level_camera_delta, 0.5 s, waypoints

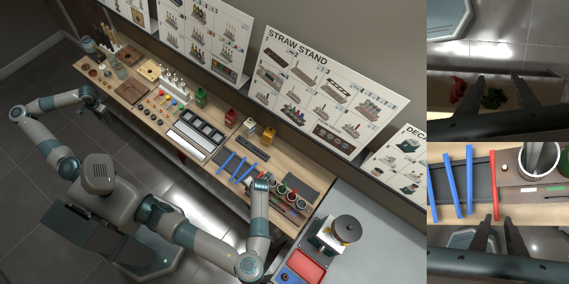R 167 1407 428, -6 97 22, 61 20 -77, 28. L -675 1404 873, 0 100 0, -88 0 47, 55. Base. Camera 1488, -1 89 46, 100 2 0

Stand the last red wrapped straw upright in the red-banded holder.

R487515509487476479500 L500500500500500500500 B500500500
